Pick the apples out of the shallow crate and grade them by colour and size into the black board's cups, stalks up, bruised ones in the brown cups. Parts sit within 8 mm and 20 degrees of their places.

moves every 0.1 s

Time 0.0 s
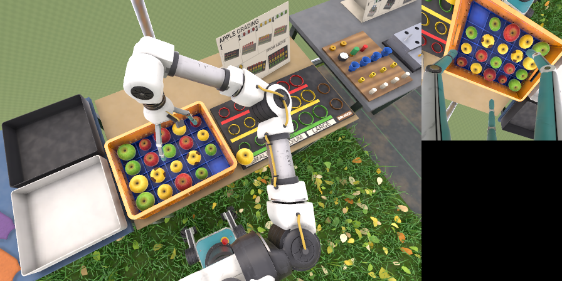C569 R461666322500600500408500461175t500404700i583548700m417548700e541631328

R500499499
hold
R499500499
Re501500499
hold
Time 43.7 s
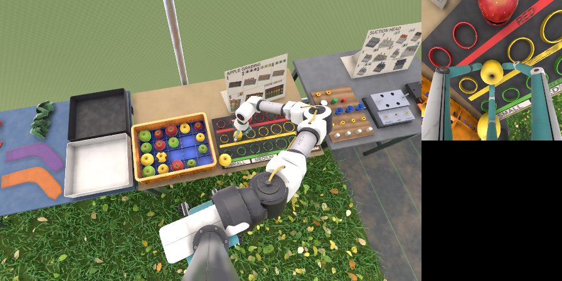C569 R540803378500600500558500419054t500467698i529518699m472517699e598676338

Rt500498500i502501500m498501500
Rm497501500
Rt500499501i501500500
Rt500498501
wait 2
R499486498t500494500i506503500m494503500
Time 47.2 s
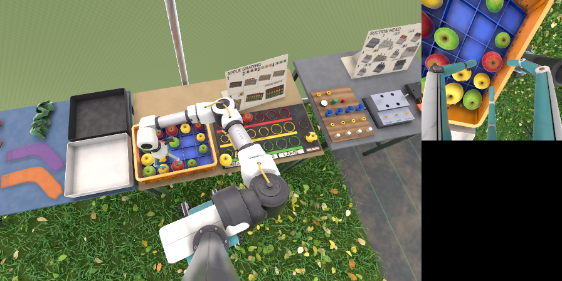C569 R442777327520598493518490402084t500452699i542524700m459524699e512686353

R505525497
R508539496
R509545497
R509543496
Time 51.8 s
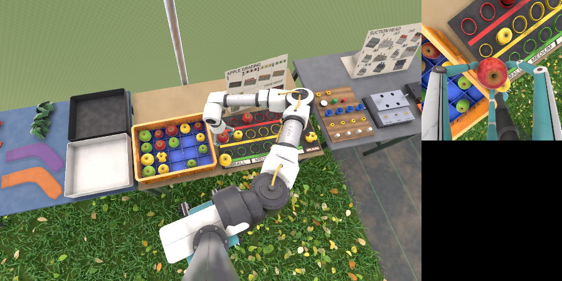C569 R516773363520598503560490420068t500460698i536521699m466520699e580668351

R560505530500486500500
R560504531500487499500
R560505531500487499500
R560505530501487500500
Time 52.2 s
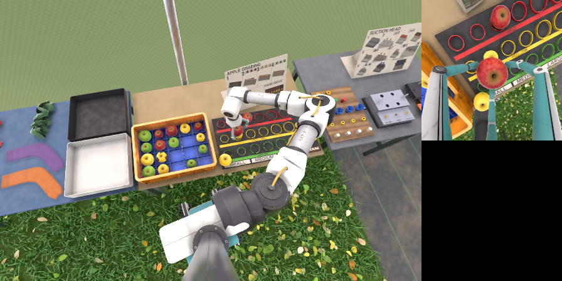C569 R537776374520598506572489431068t500460698i536521699m466520699e595665342

R560505530501486500500
R560504530501486500500
R560504531501486499500
R560504531501487499500
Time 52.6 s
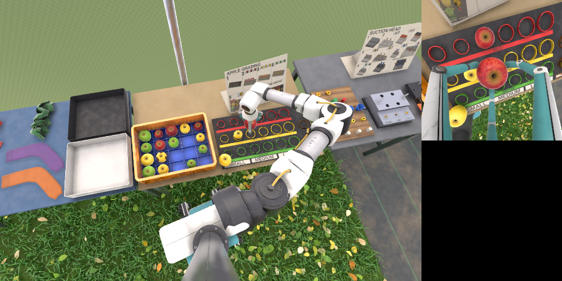C569 R558778386519598509582490444068t500460698i535521699m466520699e606663333

R560504531500486500500e517495482
R560504530500486500500e514495485
R560504531501486500500
R560505530501487500500
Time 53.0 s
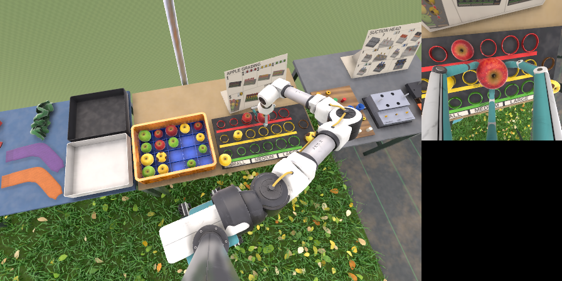C569 R579780398517598512591490459068t500460698i535521699m466520699e611661327

R560504530501488500500
R560505530501489499500
R560505531501491499500
R559507530501492499500
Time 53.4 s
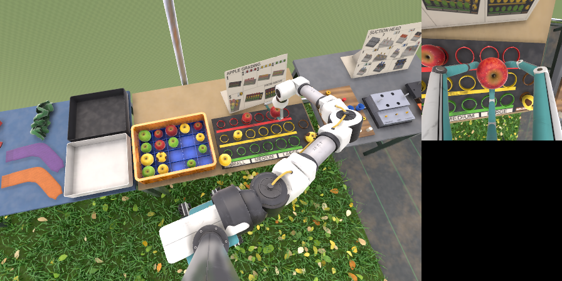C569 R600783409515598514595489471068t500460698i535521699m466520699e612663326

R555510529
R550515526501496500500
R539521520
R528526514
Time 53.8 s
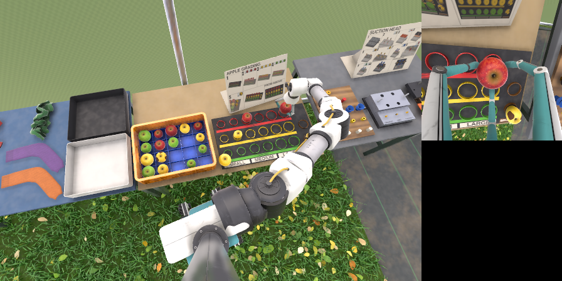C569 R617790418514598514596490475068t500460698i535521699m466520699e606669330

R515528507t500525495i465478489m535481489
R506527501
R500521498
R498514497
